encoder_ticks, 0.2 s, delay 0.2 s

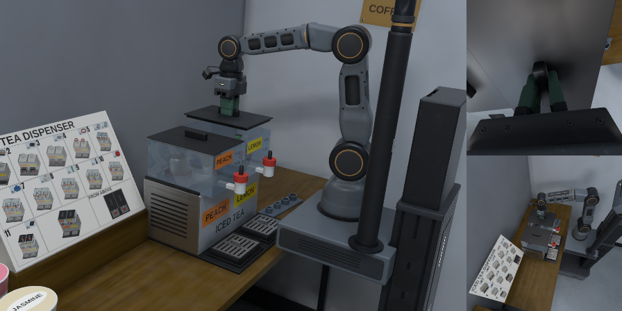R joints -12 1 102 0 77 12, 429 79 365, 0 0 -100, 0 -100 0, 16. Torso joints 468. Base. Camera -343 1323 733, 49 -81 -33, -84 -53 6
1912,2057,3212,2049,2923,2185,16,468,0,0,2048

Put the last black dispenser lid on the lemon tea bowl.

1911,2061,3226,2049,2905,2186,0,468,0,0,2048
